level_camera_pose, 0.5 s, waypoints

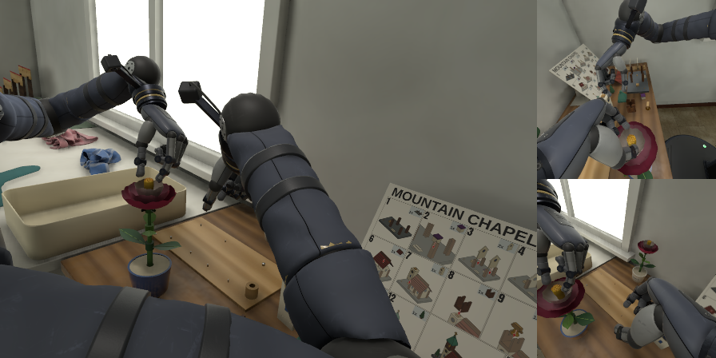R -66 251 553, -42 89 18, 40 0 92, 18, tips 15 23 124, 15 70 126, 6 44 74, -10 40 66, -21 39 59. L -199 239 618, -17 89 -42, -92 0 39, 17, tips 15 -25 124, 15 -69 125, 6 -44 74, -10 -40 65, -21 -39 60. Camera 503, 4 35 94, 99 -11 0
R484563388458589518540500592018t500500500i500500500m500500500r500500500l500500500 L450560404483589458408500539017t500500500i500500500m500500500r500500500l500500500

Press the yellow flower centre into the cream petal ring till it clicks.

R484563388458589518540500592019m500500499l500500499 L450561405483589458408500538016t500499500
